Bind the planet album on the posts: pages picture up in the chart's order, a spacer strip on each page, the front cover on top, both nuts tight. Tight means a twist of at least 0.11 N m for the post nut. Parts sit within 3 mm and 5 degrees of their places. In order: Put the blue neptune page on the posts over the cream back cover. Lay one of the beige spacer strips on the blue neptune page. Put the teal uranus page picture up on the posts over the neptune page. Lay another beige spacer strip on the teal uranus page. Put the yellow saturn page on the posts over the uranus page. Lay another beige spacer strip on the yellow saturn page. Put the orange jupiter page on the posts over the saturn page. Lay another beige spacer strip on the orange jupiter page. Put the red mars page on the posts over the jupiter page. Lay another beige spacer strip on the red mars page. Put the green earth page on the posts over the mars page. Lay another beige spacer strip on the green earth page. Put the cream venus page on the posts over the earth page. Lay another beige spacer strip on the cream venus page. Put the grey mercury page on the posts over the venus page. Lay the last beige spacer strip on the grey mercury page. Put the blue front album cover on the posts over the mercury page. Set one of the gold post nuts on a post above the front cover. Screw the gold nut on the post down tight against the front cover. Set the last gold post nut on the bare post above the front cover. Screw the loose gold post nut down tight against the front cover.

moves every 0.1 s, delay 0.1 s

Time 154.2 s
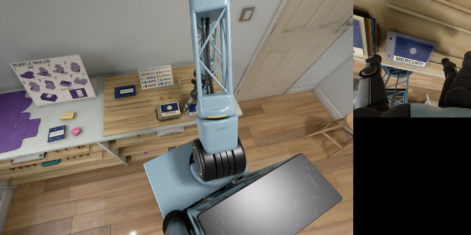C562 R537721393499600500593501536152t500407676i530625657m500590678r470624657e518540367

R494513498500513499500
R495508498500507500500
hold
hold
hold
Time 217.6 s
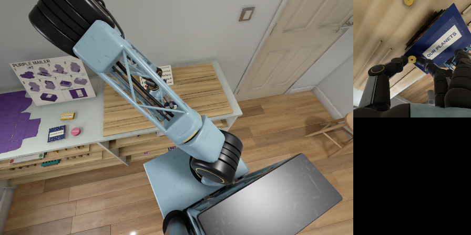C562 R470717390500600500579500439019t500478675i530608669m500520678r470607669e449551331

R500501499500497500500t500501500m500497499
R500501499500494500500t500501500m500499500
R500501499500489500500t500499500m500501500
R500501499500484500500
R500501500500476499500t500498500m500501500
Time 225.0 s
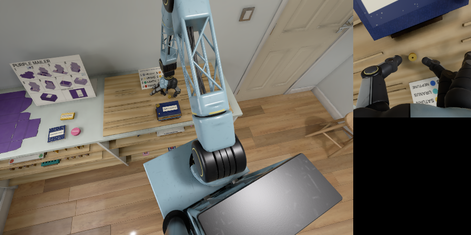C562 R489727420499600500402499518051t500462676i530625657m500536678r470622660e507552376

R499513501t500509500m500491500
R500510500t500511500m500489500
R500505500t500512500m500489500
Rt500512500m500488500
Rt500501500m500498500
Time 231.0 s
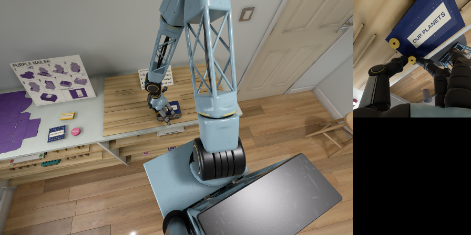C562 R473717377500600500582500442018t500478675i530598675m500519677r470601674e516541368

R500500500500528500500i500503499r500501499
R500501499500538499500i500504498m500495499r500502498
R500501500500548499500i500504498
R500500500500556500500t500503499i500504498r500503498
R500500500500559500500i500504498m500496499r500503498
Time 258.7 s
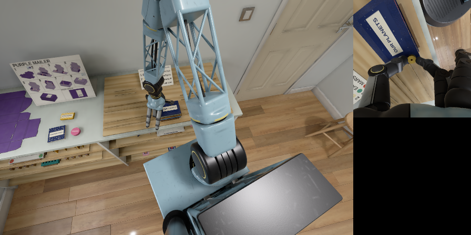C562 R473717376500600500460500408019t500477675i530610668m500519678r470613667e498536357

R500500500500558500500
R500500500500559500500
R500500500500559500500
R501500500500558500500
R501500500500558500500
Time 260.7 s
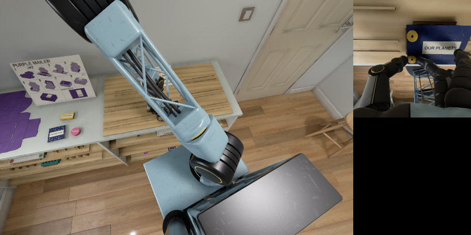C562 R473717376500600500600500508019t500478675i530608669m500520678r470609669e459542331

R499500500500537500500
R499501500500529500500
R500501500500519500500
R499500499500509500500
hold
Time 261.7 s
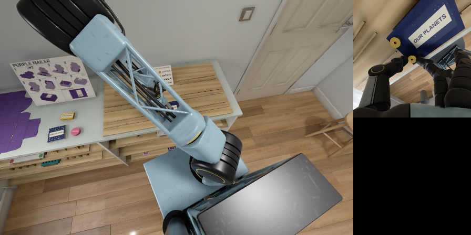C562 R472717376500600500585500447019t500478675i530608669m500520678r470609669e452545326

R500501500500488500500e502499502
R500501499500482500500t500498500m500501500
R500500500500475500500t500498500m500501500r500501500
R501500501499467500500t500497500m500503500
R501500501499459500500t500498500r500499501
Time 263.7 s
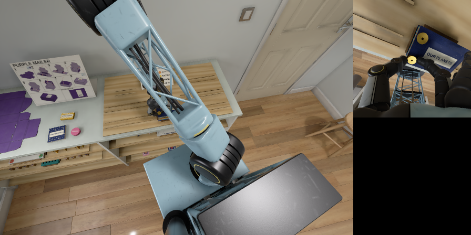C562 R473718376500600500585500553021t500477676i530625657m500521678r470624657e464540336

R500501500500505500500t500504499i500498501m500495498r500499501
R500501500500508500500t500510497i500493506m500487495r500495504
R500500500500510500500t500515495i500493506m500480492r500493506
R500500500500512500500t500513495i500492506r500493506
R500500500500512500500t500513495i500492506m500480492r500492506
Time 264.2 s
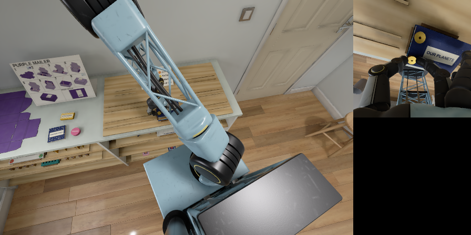C562 R473718376500600500591500542018t500478675i530619661m500519677r470620661e463541335

R500500500500512500500i500492506r500492506
R500500500500512500500i500492505r500492506
R500500500500512500500i500492505r500492505
R500500500500511500500i500492505
R500500500500508500500i500492505r500497502
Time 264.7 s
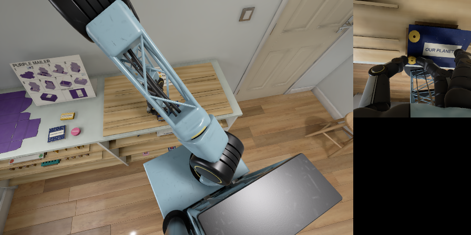C562 R473718376500600500598500521018t500478675i530607670m500519677r470609670e460542333

R501500500500506500500i500492504r500495503
R501500500500505500500
R500500500500504500500i500496502r500498501
R500500500500500500500i500497501r500499500
hold
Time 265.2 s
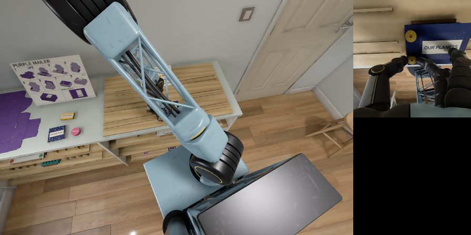C562 R473718376500600500599500511018t500478675i530597675m500519677r470602674e459542332

Rr500498501
Rr500496502
hold
Rt500511496m500483494r500498501
Rt500505499m500493498r500501499
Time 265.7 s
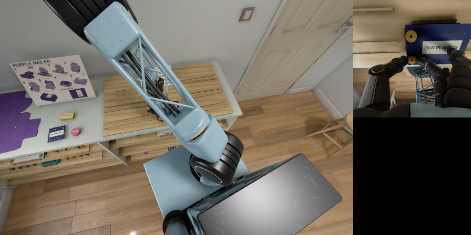C562 R472718376500600500599500513018t500478675i530594676m500519677r470598675e459542332

R500499500t500499500m500500501r500502499
Rm500501500
R501499500
R500498500t500499500m500500499
R500495500t500498499m500502499
R500492500t500494500i500507497m500506500r500506497
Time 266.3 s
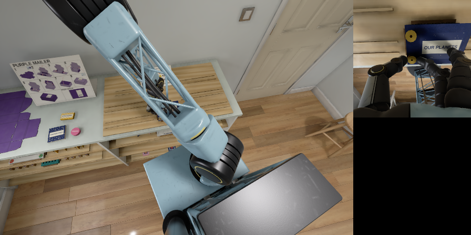C562 R473717376500600500599500512022t500476676i530594676m500521678r470600674e459542332

R500489499t500490500i500516491m500510500r500515491
R504479496t500488501i500517491m500512501r500515490
R510467491t500488500i500516490m500512500r500515489
R514457487t500488500i500514490m500512500r500510492
R516454485t500487500i500511491m500512500r500508493
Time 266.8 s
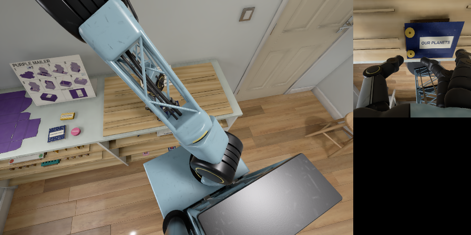C562 R475708374500600500599500512046t500464676i530613666m500534678r470616664e462535323

R514459487t500487500m500512500
R512467490499500500500t500487500m500512500r500504496
R507481494t500488500i500502498m500511500
R503493498t500488500m500511500r500503497
Rt500488500m500511500
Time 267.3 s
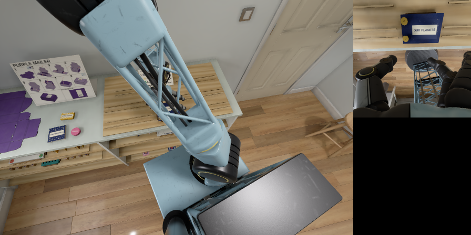C562 R481689368499600500599501512082t500446676i530624658m500552678r470621660e474522307

Rt500488500m500512500
Rt500487500m500512500r500503497
Rt500488500m500511500
Rt500488500m500511500r500503497
Rt500490500m500511500r500503497
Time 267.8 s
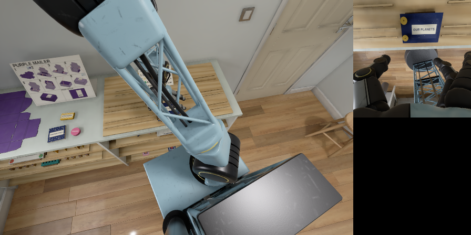C562 R481689368500600500599500512118t500429676i530624657m500570678r470619662e474522307

Rt500487500m500511500r500506494
Rm500511499
Rt500488500m500510500
Rm500506500
Rt500496499
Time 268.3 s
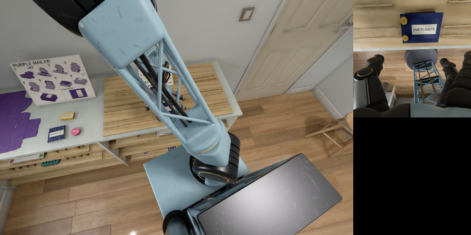C562 R481689368500600500599500512152t500409676i530624657m500590678r470619662e474522307

hold
hold
Rt500499500
hold
hold
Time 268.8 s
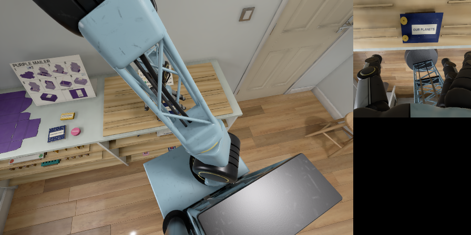C562 R481689368500600500599500512152t500408676i530624657m500591678r470619662e474522307

hold
hold
hold
hold
hold
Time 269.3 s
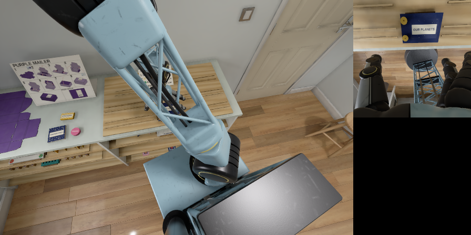C562 R481689368500600500599500512152t500407676i530624657m500591678r470619662e474522307

done
